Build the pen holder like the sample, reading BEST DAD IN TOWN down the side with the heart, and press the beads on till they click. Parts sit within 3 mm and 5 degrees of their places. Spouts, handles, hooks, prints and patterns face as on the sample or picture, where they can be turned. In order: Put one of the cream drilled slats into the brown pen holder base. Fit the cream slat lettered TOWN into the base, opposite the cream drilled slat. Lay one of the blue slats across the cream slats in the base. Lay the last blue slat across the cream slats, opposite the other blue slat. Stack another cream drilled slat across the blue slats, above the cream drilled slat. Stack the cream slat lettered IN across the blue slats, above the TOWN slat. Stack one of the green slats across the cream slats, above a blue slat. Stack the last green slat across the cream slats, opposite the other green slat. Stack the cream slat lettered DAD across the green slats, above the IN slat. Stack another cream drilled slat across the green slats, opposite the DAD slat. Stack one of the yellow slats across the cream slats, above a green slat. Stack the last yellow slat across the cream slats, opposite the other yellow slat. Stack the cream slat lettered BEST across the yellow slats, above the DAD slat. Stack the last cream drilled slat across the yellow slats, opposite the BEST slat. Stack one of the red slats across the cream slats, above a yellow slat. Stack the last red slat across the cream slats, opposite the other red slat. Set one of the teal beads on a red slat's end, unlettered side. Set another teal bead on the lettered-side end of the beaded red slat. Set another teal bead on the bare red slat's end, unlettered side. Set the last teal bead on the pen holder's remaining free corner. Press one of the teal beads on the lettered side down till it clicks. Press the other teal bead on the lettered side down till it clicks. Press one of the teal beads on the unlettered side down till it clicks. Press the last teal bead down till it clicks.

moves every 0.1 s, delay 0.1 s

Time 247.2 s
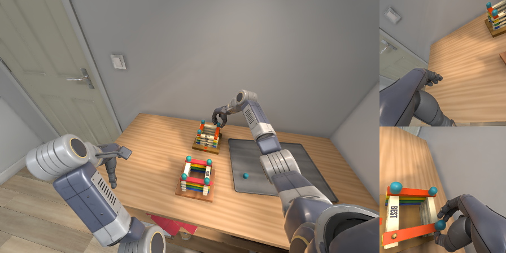C540 R542629410500600500443500582028t514526624i524569625m506569626r490540565l478540558e569597315 L439607323500600500511500401096t515512623i521394624m504394625r487393622l472396602e469620271

Rt501499501l501500501
R500497499r500500501
R500491499
R500484496l500499501
R503478487
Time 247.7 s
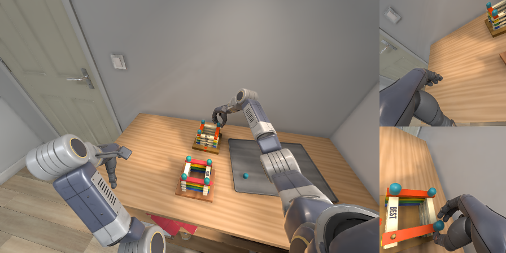C540 R542626409500600500443500582029t515525625i524569625m506569626r490540566l479540559e570596316 L439607323500600500511500401096t515512623i521394624m504394625r487393622l472396602e469620271

R508477475
R513489464
R516503456
R517512454e518531468
